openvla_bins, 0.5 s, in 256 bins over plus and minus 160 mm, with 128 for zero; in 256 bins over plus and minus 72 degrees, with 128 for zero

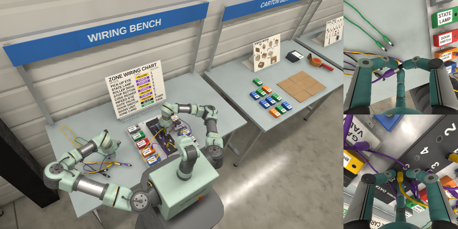R -48 111 1532, -9 63 77, -66 55 -52, 28, tips 0 -21 146, 19 11 146, -19 11 146. L -359 225 1344, 0 40 92, 67 -68 29, 13, tips 0 14 130, 13 -7 131, -13 -7 131. Base. Camera 1332, 9 -63 -77

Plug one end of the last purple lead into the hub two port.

131 103 96 128 128 128 51 128 128 128 127 128 128 128 128 128 86 92 60 157 137 124 1 128 128 129 129 127 129 128 128 128 128 128 128
